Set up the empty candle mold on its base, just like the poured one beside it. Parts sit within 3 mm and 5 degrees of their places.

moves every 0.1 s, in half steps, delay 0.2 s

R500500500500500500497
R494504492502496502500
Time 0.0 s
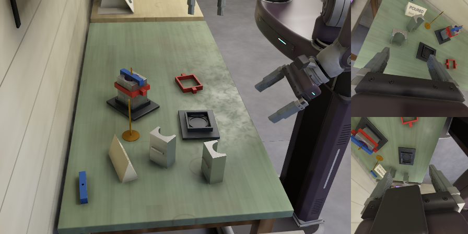C536 R528610544497595470593513534094e572503572 L561632450428569504479473594094e604524449

R483512479506490506493
R469520463510482510500
R458526451512476512494
R452532442514474514500
R448534438517472517493
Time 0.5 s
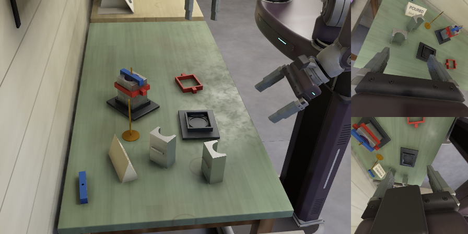C536 R523613538495597475589515543078e568504569 L561633450428569504479473594094e604524449

R448532436517470517500
R448532436515470518494
R446534436515470518500
R446534436515470516493
R446534438515470516500
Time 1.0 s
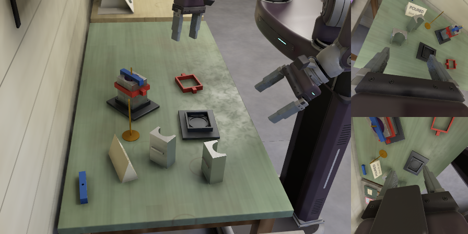C536 R509622521487598488571518568065e554512554 L561633450428569504479473594094e604524449

R446534438517470517500
R448534436517470517500
R448534436515470518500
R446536438515470518500
R446536438515470518497
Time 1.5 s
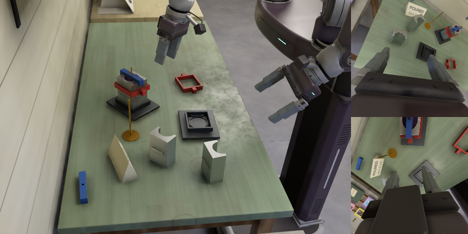C536 R494632503475597498547513587058e545525538 L561633450428569504479473594094e604524449

R448536440515470518500
R450536442515472518500
R458532451513476516500
R467528461510478514500
R475524473508484510500
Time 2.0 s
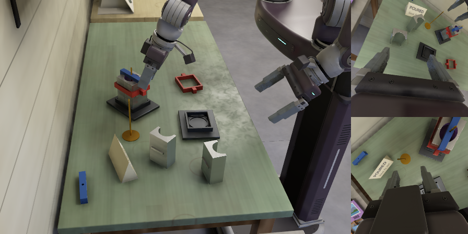C536 R480641487461592504521504598055e540544524 L561633450428569504479473594094e604524449

R483518485504490508500
R492510492502494506500
hold
hold
hold
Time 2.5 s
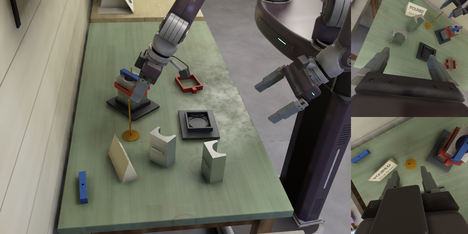C536 R475646481455589505510499599055e538554519 L561633450428569504479473594094e604524449

R500500502
hold
hold
R500498504
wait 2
R500502500
R490514500
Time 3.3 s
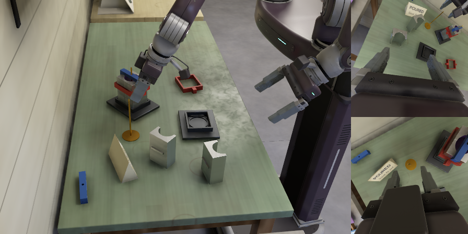C536 R475646482455589505510500599055e538554520 L561633450428569504479473594094e604524449

R480528503498500498484
R474548503
R474564505500500500490
R478564505
R484552503
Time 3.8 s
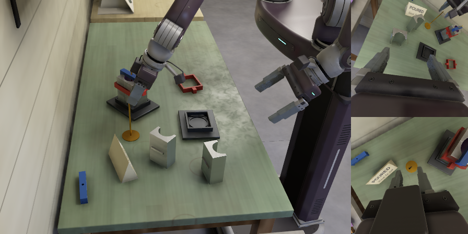C536 R472653482456590505511500599039e536561519 L561633450428569504479473594094e604524449

R490536502
R494522502
R496508502
hold
hold
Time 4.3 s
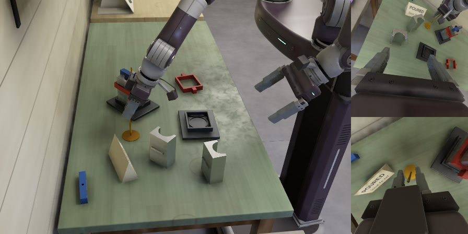C536 R467665482456589505511499599030e533574519 L561633450428569504479473594094e604524449

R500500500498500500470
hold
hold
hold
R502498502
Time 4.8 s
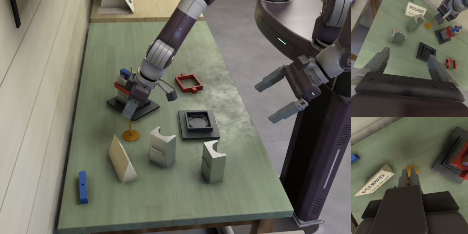C536 R467666482455589504511500599009e533575519 L561633450428569504479473594094e604524449

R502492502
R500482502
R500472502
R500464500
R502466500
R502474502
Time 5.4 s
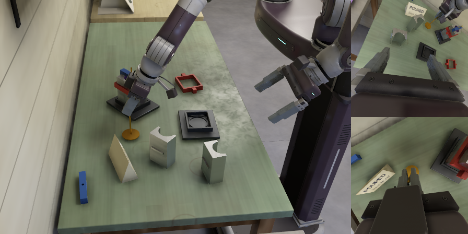C536 R467663482455589504510501599010e533571520 L561633450428569504479472594094e604524449

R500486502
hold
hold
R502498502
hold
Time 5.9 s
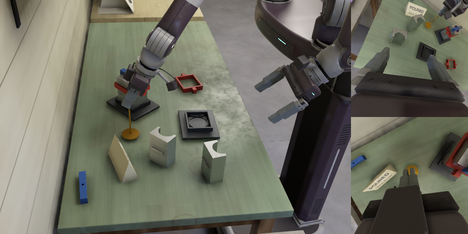C536 R467657482455589504511500599005e533567520 L561633450428569504479473594094e604524449

R504496502500498500500
R518486505500492502500
R536472511500484502500
R565466518500476500500
R587470525502470500500
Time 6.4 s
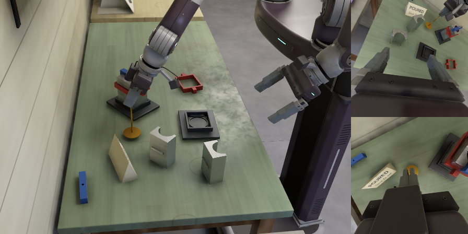C536 R469655483454589502506501600005e534564520 L561633450428569504479472594094e604524449

R601474529502466500500
R605478531502466500500
R607482531502466500500
R609488532502464498500
R605492531502466498500
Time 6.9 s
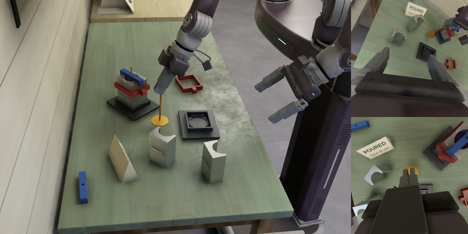C536 R494648489454588489476500597005e545543525 L561633450428569504479472594094e604524449

R597496529500468500500e559482544 Le500500498
R581502525500472500500
R567508520502478498500
R542510513502484498500
R526512507500490500500
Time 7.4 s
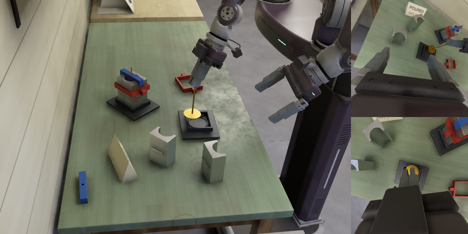C536 R519647496459588476449499586005e561537537 L561633450428569504479472594094e604524449

R512508504
R504502502500498500500
hold
hold
hold
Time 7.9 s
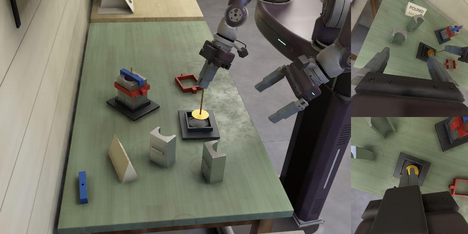C536 R524649497461588474444499583005e565539541 L561633450428569504479473594094e604524449

hold
R500498500
hold
R500498500
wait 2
R500508500498500500500
R500516500
R502520500
R502518500
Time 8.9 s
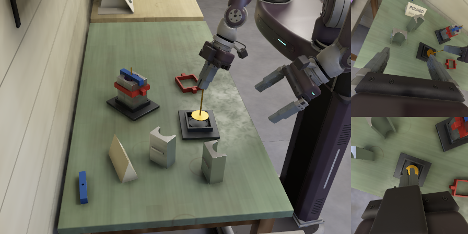C536 R524650497461588474444500583005e565539541 L561633450428569504479473594094e604524449

R498516500
R496510498
R496508500
R496508500
R498506500
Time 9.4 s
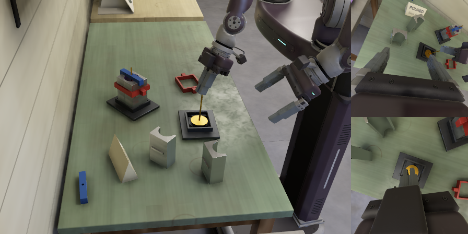C536 R523654496461588473444500583005e565544540 L561633450428569504479473594094e604524449

R500508500
R500510502
hold
hold
R500504500
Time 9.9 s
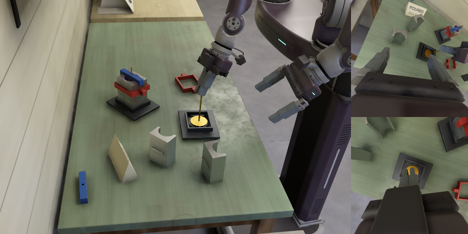C536 R523655496461588473444500583005e564545540 L561633450428569504479473594094e604524449

R498498500
R496496500
R498496500498500500500
R500500500
R500502500
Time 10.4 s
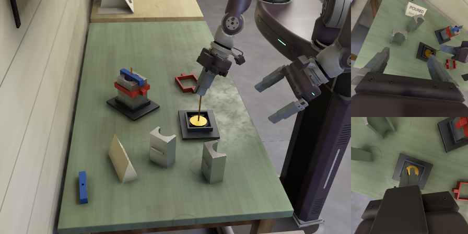C536 R522654496461588473444500583005e564544540 L561633450428569504479472594094e604524449

R500504500
R500504502
R500504502
hold
hold
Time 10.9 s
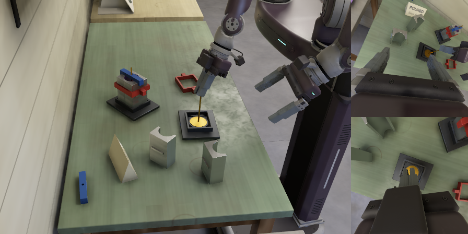C536 R522655496461588473443500582005e564545540 L561633450428569504479473594094e604524449

hold
R500500500500500500530
hold
hold
hold
R502488502 L492504498498500496500
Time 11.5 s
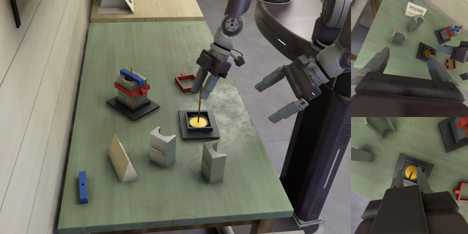C536 R522656495461588473444500583034e564546540 L561633450428569504479473594094e604524449

R502468502 L480514495496500490500
R498454504500502500507 L464526489493498484500
R492448510500504500500 L447536482491498478500
R485450529500508500518 L437544478489498472500
R474454555500512500500 L433548478489496470500
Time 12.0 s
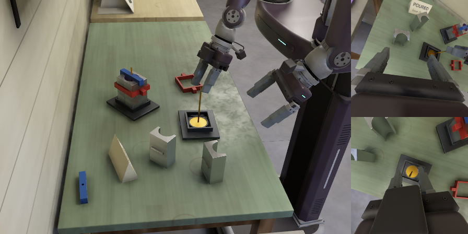C536 R522648496460588473444500583042e565540541 L555637448434575501476478594094e598524451

R463462577500516500519 L435546480489496472500
R459472591500518500500 L443544482489498474500
R457482595502518500515 L454540486489498478500
R455488598502518500500 L464536489491498482500
R457496595502518500500 L476530493494498486500
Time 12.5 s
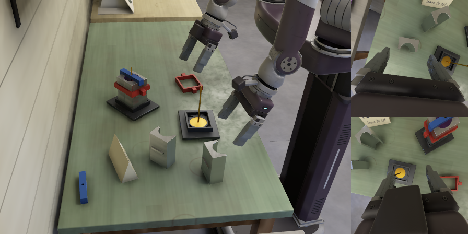C536 R513638514457588477455501589092e565530552 L538650442455589493470493595094e579531456

R461500591500516500500 L488522494496498490500
R467506581500514500500 L496512498
R472510567502514500500 L500506500498500498500
R480512547502510500500
R489516530502506500500
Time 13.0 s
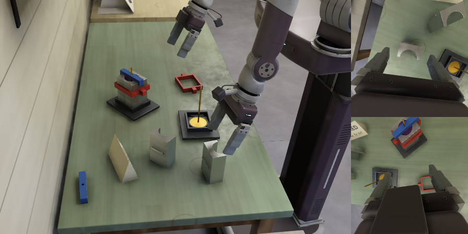C536 R503638538455588483468502595094e564530563 L533656441464593489469499595094e572537459

R495512516502504502500 L502498500
hold
R500500502
hold
hold
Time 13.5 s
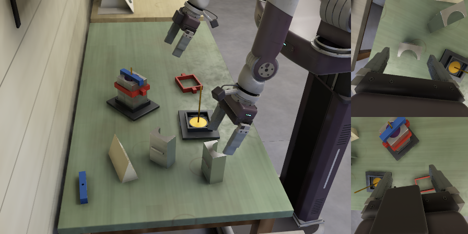C536 R500640543454588486472500596094e563533566 L533656441464593488469500595094e572537459

L492518498500500500497
L486536498500500500490
L486546498
L488544496
L492532496
L496520498
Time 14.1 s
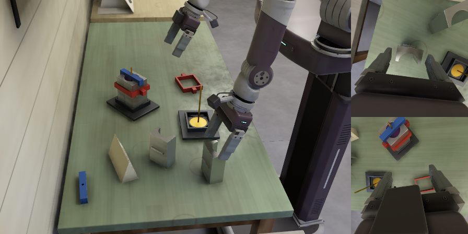C536 R500640543454588486472500596094e563533566 L531663440465593488469500595084e569543458

hold
hold
hold
L502500500500500500474
hold
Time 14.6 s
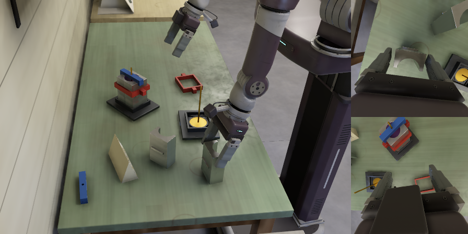C536 R500640543454588486472500596094e563533566 L529668440464593488469500595084e567548457

hold
hold
L500502500
L500494500
L500486500500500500490
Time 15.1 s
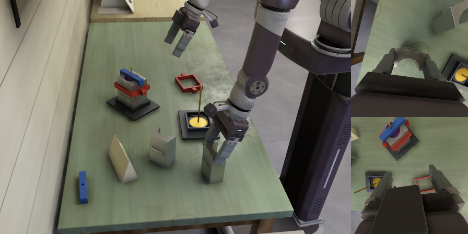C536 R500640543454588486472500596094e563533566 L529667440464593488469500595066e567548457

L500472500
L500462500
L500460500
L502470500
L502484500
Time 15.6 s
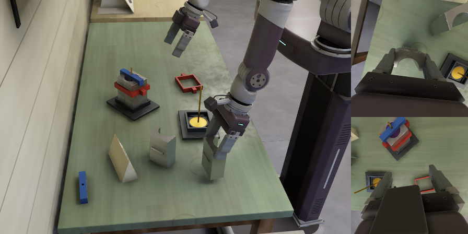C536 R500640543454588486472500596094e563533566 L529662440465593488469500595066e568544458

hold
hold
L498486506500508500500
L498474514500518500500
L495468528500526502500
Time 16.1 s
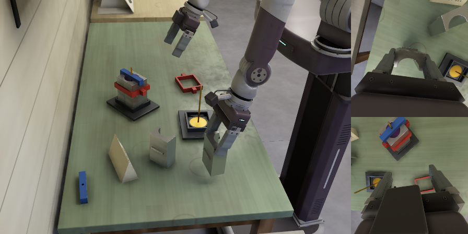C536 R500640543454588486472500596094e563533566 L529659440465593489469500595066e569540458

L491470542500532502500
L486474552500536500500
L482480555500538500500
L478484557500540500500
L476488557500538502500
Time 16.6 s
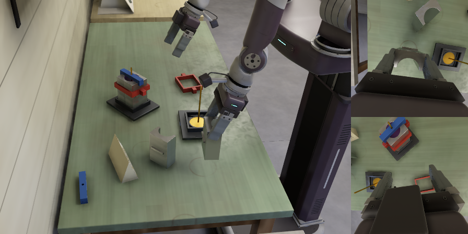C536 R500640543454588486472500596094e563533566 L527652450463593498497500600066e568533460

L474490555502538502500
L474492555502540500500
L472494553500540500500
L470494553500538502500
L472494553500538502500
